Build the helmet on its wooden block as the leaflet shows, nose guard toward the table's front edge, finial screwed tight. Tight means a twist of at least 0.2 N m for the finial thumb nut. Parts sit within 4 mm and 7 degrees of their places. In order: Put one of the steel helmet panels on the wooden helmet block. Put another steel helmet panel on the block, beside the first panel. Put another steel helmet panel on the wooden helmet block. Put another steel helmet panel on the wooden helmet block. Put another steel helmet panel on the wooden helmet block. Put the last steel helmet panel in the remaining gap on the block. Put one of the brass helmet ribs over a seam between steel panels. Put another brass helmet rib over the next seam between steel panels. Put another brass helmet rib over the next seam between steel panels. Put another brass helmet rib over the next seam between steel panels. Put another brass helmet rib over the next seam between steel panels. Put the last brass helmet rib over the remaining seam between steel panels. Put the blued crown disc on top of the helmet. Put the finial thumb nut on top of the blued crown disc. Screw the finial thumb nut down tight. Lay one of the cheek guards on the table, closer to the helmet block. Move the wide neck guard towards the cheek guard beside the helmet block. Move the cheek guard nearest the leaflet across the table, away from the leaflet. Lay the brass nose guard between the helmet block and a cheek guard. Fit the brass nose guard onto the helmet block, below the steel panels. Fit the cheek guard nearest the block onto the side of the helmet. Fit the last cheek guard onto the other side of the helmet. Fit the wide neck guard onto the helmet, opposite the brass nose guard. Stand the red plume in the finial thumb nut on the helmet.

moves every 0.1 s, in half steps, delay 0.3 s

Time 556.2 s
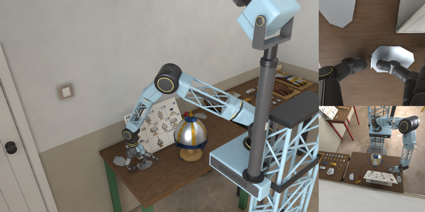C529 R449797591505600503585495553018t500478658i530622659m500520660r470625657e504633556

Rt500502500i500502498m500498500
Rt500505500m500495500
hold
Rt500504500m500495500
Rt500504500m500495500
Rm500495500
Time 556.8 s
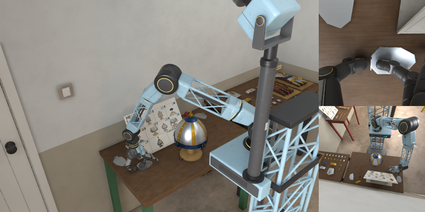C529 R449798591504600503585495552015t500479658i530622660m500518660r470625657e503634557

Rt500504500m500496500
Rt500504500m500496500
Rt500504500m500496501
R500500500t500500499m500499500
Rt500501498i500501499m500497498r500496503
